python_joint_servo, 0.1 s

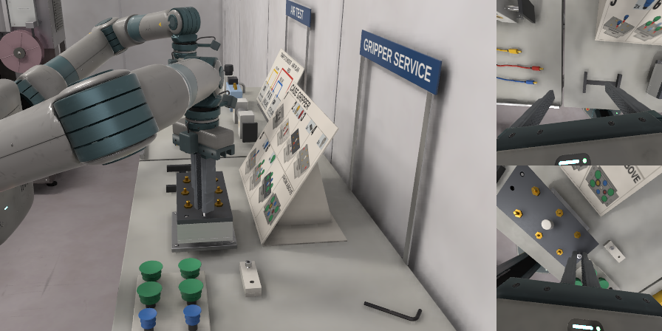R joints 116 27 -101 109 -68 84 -145, 531 -86 121, 0 0 -100, 68 -73 0, 12. L joints 130 68 -108 116 -68 101 -114, 467 400 162, -1 0 -100, 30 -95 0, 127. Torso joints 597. Base. Camera 571 -1010 584, 5 92 -38, 100 -5 1
right.servo_j([2.032, 0.480, -1.764, 1.899, -1.181, 1.472, -2.532])
right.gripper.move(0.012)
left.servo_j([2.264, 1.180, -1.878, 2.030, -1.191, 1.764, -1.994])
left.gripper.move(0.127)
torso.move(0.597)
base.move(0.000, 0.000, 0.000)

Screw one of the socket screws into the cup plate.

right.servo_j([2.034, 0.479, -1.779, 1.904, -1.185, 1.457, -2.531])
right.gripper.move(0.000)
